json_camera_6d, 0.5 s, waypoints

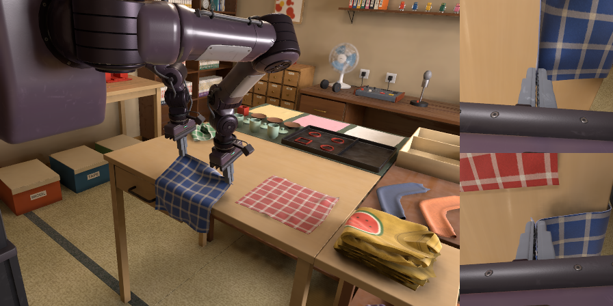R -3 82 1060, 8 82 56, -58 50 -64, 3. L -168 -4 1195, 2 87 49, -57 42 -71, 2. Base. Camera 1332, 6 -92 -39
{"right": {"position": [-0.003, 0.082, 1.060], "rotation": [0.808, 0.280, -0.518, -0.584, 0.496, -0.643], "gripper": 0.003}, "left": {"position": [-0.168, -0.004, 1.195], "rotation": [0.819, 0.268, -0.508, -0.574, 0.416, -0.706], "gripper": 0.002}, "base": [0.000, 0.000, 0.000]}

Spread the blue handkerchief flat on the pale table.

{"right": {"position": [-0.003, 0.082, 1.059], "rotation": [0.808, 0.281, -0.518, -0.584, 0.497, -0.642], "gripper": 0.000}, "left": {"position": [-0.169, -0.004, 1.194], "rotation": [0.819, 0.268, -0.508, -0.574, 0.415, -0.706], "gripper": 0.000}, "base": [0.025, 0.000, 0.000]}
